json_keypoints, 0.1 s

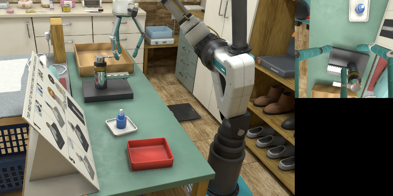R 488 -63 232, 0 0 -100, 98 -21 0, 64, tips 0 -37 200, 34 20 200, -34 19 200. Base. Camera 597 908 585, -18 -86 -48, -98 18 5
{"arm": {"points": [488.5, -63.0, 351.7, 447.3, -53.8, 231.7, 529.6, -71.6, 231.7], "thumb": [0.0, -36.9, 199.8], "index": [34.3, 19.9, 199.8], "middle": [-33.9, 19.3, 199.8]}, "base": [0.0, 0.0, 0.000]}

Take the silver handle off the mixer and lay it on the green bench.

{"arm": {"points": [532.0, -123.6, 345.9, 500.1, -101.4, 225.9, 563.4, -145.8, 225.8], "thumb": [0.0, -34.0, 199.8], "index": [30.8, 17.8, 199.8], "middle": [-30.5, 17.7, 199.8]}, "base": [-0.1, 0.0, 0.000]}
